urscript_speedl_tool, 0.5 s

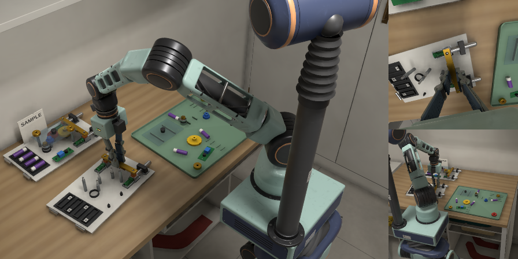R -245 1004 1051, 6 100 -4, 56 0 83, 16. Base. Camera 1068, 0 64 77, 100 0 0

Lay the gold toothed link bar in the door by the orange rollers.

speedl(in_tool([0.001, 0.000, 0.012, 0.00, 0.00, 0.00]), a=5)
rq_move(239)
set_base([0.000, 0.000, 0.000])
